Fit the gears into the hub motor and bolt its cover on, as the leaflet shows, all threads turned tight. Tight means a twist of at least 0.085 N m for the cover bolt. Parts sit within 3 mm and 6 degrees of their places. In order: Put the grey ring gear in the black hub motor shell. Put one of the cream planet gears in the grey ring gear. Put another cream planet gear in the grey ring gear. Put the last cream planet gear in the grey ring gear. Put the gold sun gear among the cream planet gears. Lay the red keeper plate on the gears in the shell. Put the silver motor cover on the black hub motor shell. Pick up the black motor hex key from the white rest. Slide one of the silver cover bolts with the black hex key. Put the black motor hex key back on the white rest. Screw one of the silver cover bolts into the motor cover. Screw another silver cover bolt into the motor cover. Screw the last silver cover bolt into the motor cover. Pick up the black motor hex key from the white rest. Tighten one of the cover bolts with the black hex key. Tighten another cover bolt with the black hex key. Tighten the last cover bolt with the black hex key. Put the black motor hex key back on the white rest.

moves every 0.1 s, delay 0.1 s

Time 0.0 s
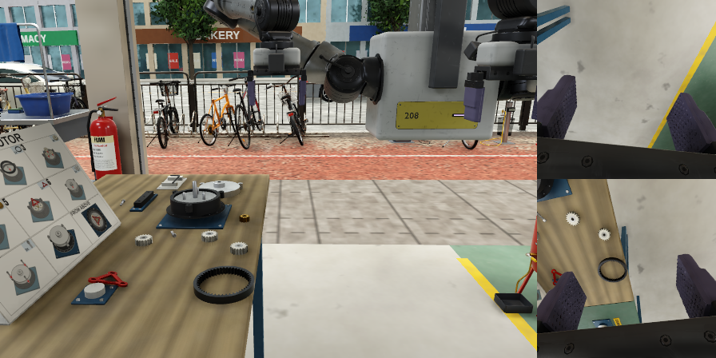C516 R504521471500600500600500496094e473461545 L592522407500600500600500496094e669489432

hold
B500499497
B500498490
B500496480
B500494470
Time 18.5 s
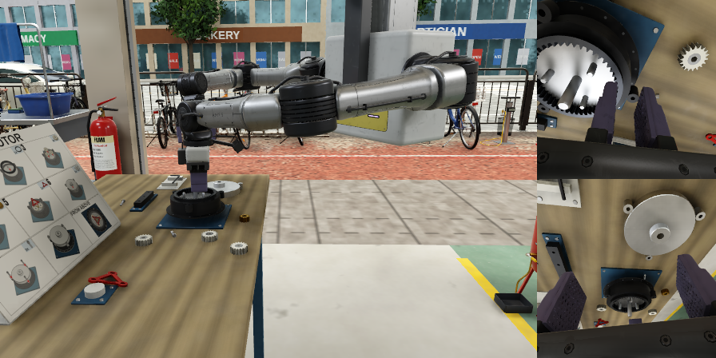C516 R442560570505597478597500523091e479513653 L458574492497600500508500400022e518520439

R514507445503517500500 L548485464500531506500
R514506444504518500500 L548485466501531506500
R514505444504519500500e464512450 L548484467502531506500
R514506443504519500500e466511444 L549485466503532506500
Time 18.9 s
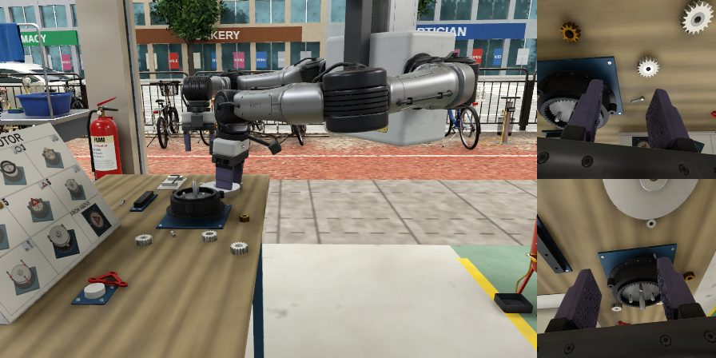C516 R448563546500599483600500498055e465520638 L478567477488599504464500407051e535514416

R514506443504518500500e470513441 L548485467504531505500
R515506443504518499500e474512436 L544487470504528504500
R515505444503519499500 L537488475504523503500
R514506445503519499500 L525493484503516502500
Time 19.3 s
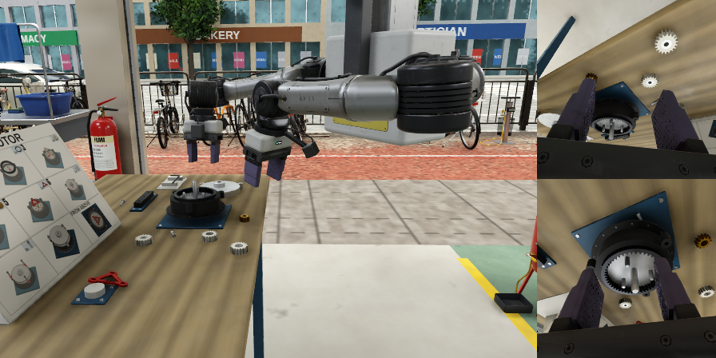C516 R454565524497599489597500474054e451525611 L496562465484598514431499428060e559512398

R515506445504518499500 L513496492502509501500
R515506444504518498500 L505499497
R514506444503518498500
R515509444502518498500 L500500500
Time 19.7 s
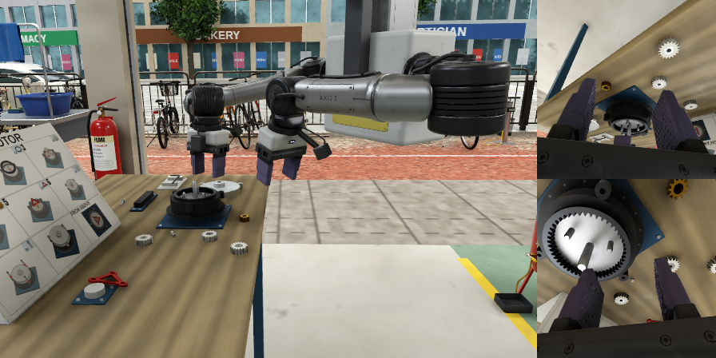C516 R461568497497600496584501446054e447529582 L503560460485597520420500440060e569512394

R515514448502517498500e510508443
R511524460502513498500e511511458
R507531473501509499500e510514474
R503531487500505499500
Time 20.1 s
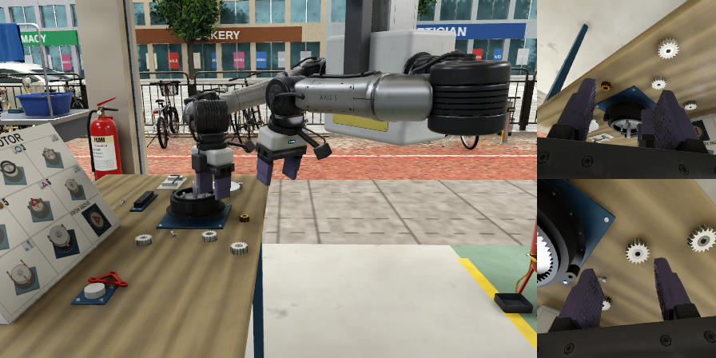C516 R467574478499600500571501429054e451533558 L503559460485597520420500439060e569512394

R501525496
R499514500
hold
hold
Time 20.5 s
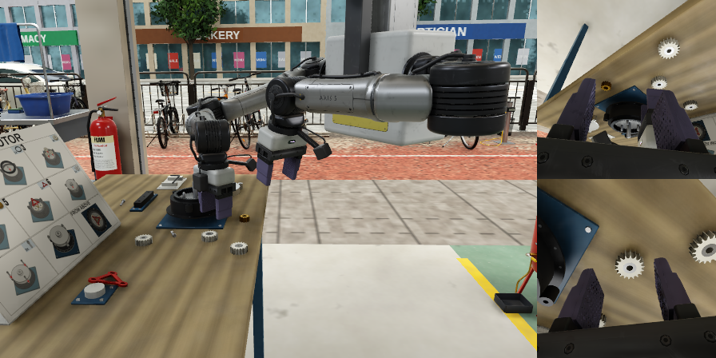C516 R468585474500600500568500426054e453538555 L503560460485597520420500439060e569512394

hold
R495509496500496500500
R491518492500492500500
R492521492500493500500
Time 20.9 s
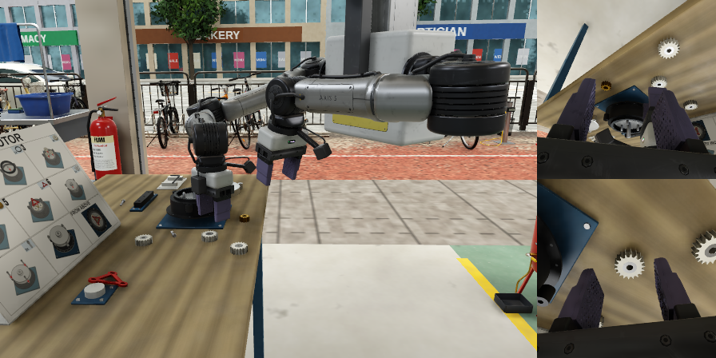C516 R467586474500600500569500428054e454539554 L503560460485597520420500439060e569512394

R494519494500495500500
R496518497500496500500
R498515499
R500508500
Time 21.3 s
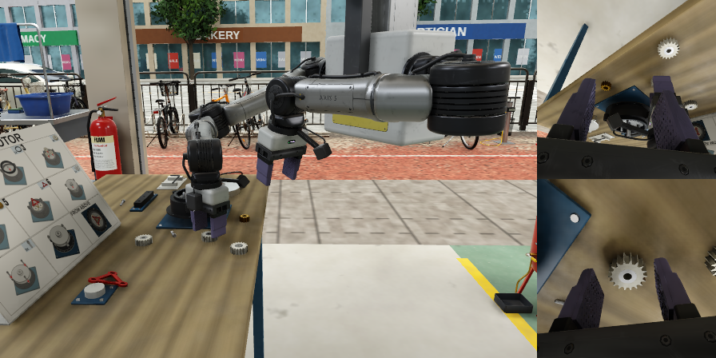C516 R464596471500600501576500435054e456542552 L503560460485597520420500439060e569512394

R500502499
hold
R500500500500500500460
R500500500500500500460
R500500500500500500460
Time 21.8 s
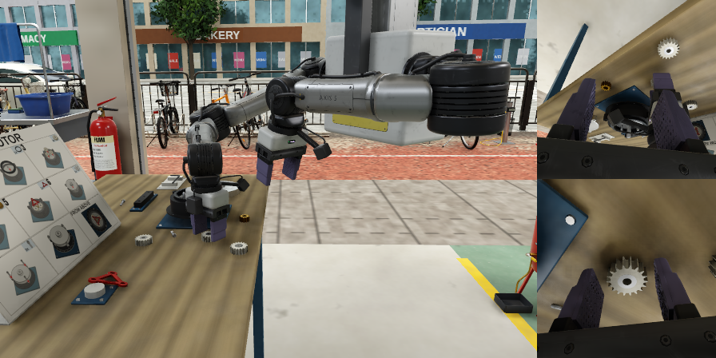C516 R464597471500600500576500435054e456543552 L503560460485597520420500439060e569512394

hold
hold
R500500500500500500460
R500500500500500500462
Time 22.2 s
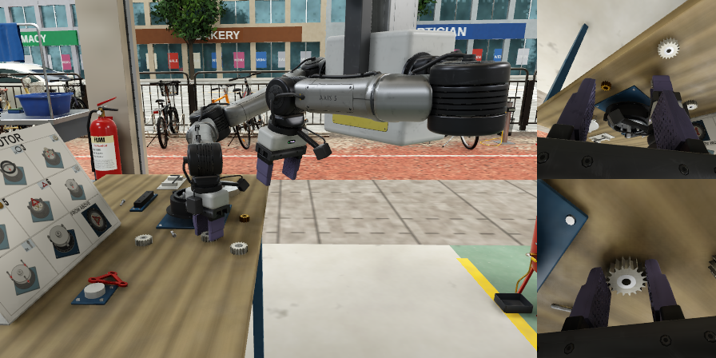C516 R464597471500600500576500435038e456543552 L503560460485597520420500439060e569512394

hold
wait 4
R500488501
R499474504500499500500
R496462511500497500500
